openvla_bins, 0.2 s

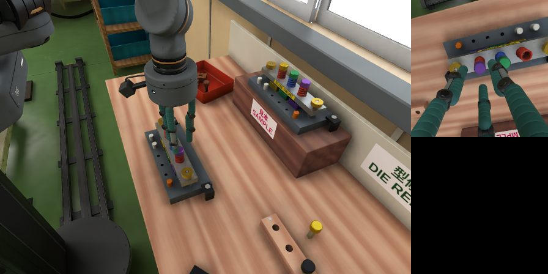R -67 6 620, -1 70 71, -80 -43 42, 42. Base. Camera 580, 1 -71 -70

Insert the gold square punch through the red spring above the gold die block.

128 128 128 128 128 128 83 128 118 128
